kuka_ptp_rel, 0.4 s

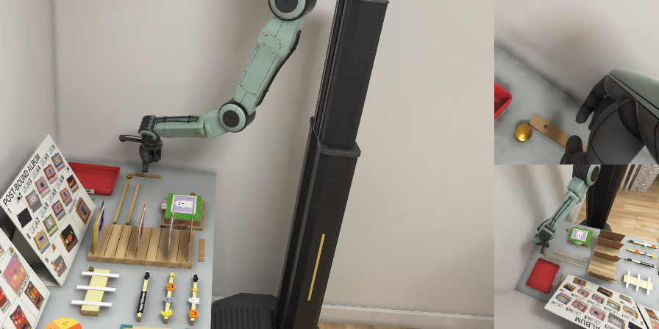R joints 25 12 61 -38 -62 81, 493 -310 33, 0 0 -100, -2 -100 0, 11, tips 22 34 128, 24 77 131, 8 53 89, -13 49 79. Torso joints 822. Base. Camera 326 1595 1071, -10 -88 -46, -99 5 12

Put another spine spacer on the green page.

PTP_REL {A1 -0.02, A2 0.40, A3 -1.25, A4 -0.31, A5 0.54, A6 0.80}
GRIP(10.8)
SET_index({index_x 0.4, index_y 1.0, index_z -0.5})
